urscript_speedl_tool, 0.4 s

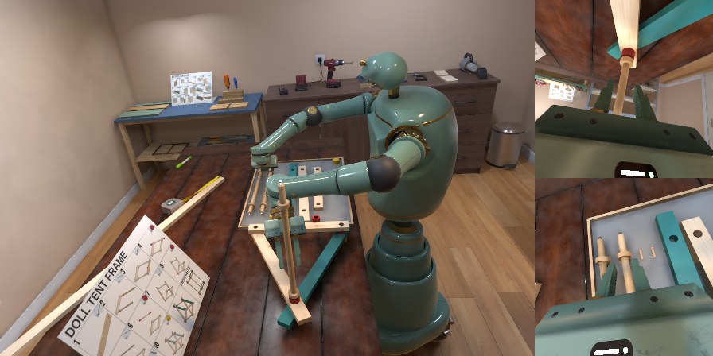R -87 759 1486, 9 71 70, 99 0 -12, 27. L -19 665 728, 5 70 -71, 100 1 7, 34. Base. Camera 825, -6 48 88, 99 12 0

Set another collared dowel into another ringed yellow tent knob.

speedl(in_tool([-0.019, 0.000, 0.015, 0.00, 0.00, 0.00]), a=5) # right
rq_move(193) # right
speedl(in_tool([0.000, 0.000, 0.000, 0.00, 0.00, 0.00]), a=5) # left
rq_move(175) # left
set_base([0.000, 0.000, 0.000])
